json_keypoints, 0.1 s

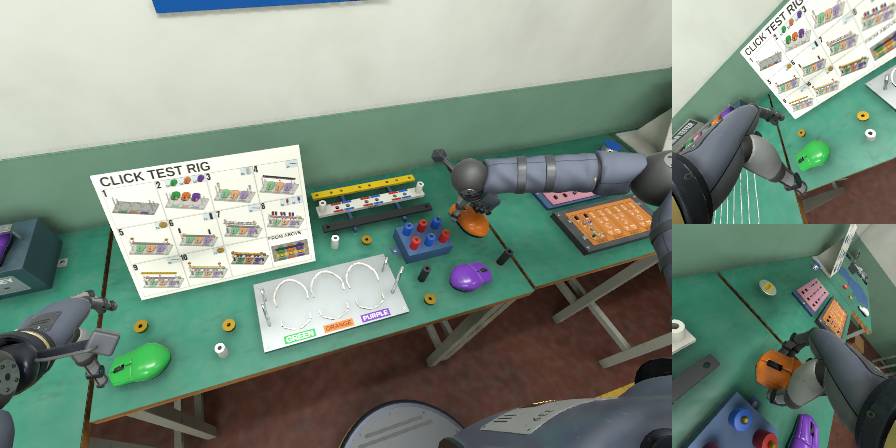R 568 -242 81, 0 0 -100, 26 -96 0, 56, tips 16 10 124, 24 80 125, 7 82 125, -10 40 58, -21 40 53. L 397 557 212, 0 0 -100, -100 -4 0, 96, tips 15 12 123, 23 -106 124, 6 -106 125, -10 -40 66, -21 -39 60. Base. Camera 144 279 742, 57 -21 -79, -29 -96 5
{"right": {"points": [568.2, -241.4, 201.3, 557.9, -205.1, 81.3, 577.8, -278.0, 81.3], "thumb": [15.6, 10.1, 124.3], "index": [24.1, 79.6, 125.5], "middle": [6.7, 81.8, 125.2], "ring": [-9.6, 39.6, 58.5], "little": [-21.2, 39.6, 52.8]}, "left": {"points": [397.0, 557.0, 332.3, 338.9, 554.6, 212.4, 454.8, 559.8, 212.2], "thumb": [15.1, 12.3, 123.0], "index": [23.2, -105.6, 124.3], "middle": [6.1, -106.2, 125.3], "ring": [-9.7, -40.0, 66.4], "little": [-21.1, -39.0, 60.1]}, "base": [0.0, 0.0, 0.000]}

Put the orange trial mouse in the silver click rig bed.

{"right": {"points": [564.3, -227.0, 235.2, 550.1, -200.0, 115.2, 577.7, -254.5, 115.2], "thumb": [16.1, 26.3, 122.5], "index": [23.5, 71.1, 124.7], "middle": [6.3, 73.2, 123.5], "ring": [-9.8, 39.7, 58.3], "little": [-21.1, 40.3, 51.9]}, "left": {"points": [397.0, 557.1, 332.2, 338.9, 554.8, 212.3, 454.8, 559.9, 212.2], "thumb": [15.0, 12.0, 123.1], "index": [22.6, -105.7, 124.2], "middle": [5.4, -106.2, 125.3], "ring": [-9.8, -40.3, 66.2], "little": [-20.5, -38.4, 60.3]}, "base": [-0.1, 0.0, 0.000]}
